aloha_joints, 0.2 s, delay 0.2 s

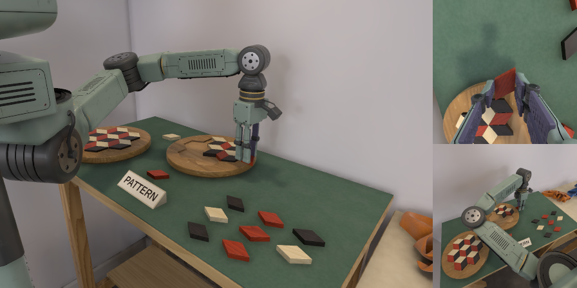R joints -33 103 79 104 74 97 21, 674 -172 934, 0 -1 -100, -100 7 0, 33. Torso joints 615. Base. Camera 21 -563 1270, 73 56 -38, 62 -79 3
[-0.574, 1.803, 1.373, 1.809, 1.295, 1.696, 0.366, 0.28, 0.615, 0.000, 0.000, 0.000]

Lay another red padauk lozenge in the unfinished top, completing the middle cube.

[-0.818, 1.791, 1.353, 1.866, 1.296, 1.715, 0.830, 0.21, 0.615, 0.000, 0.000, 0.000]
